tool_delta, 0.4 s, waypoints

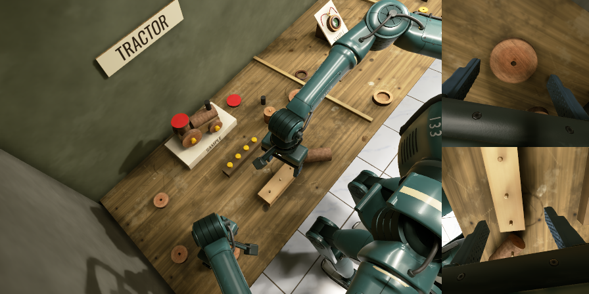R 65 738 341, 1 100 0, -79 1 61, 77. L -114 778 123, -1 100 -1, -51 -1 -86, 93. Base. Camera 827, -14 86 49, 99 16 0

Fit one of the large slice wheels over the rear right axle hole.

R517492518499501513500 L500500500 B500500500
